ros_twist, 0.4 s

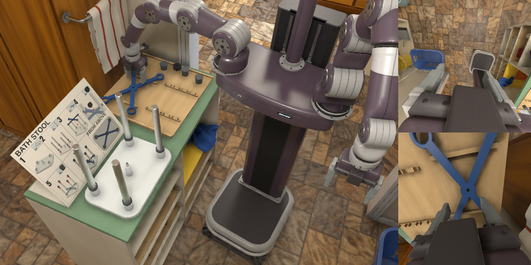R 30 -685 886, 0 -1 -100, 11 -99 1, 72. L 342 324 1223, 4 5 -100, 1 -100 -5, 94. Base. Camera 961 235 2051, -54 -33 -78, -53 85 1

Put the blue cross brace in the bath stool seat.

right_twist: {linear: {x: 0.007, y: -0.004, z: -0.010}, angular: {x: 0.00, y: 0.00, z: -0.02}}
right_gripper: {position: 0.066}
left_twist: {linear: {x: 0.000, y: 0.000, z: 0.000}, angular: {x: 0.00, y: 0.00, z: 0.00}}
left_gripper: {position: 0.094}
cmd_vel: {linear: {x: 0.000, y: 0.000}, angular: {z: 0.000}}
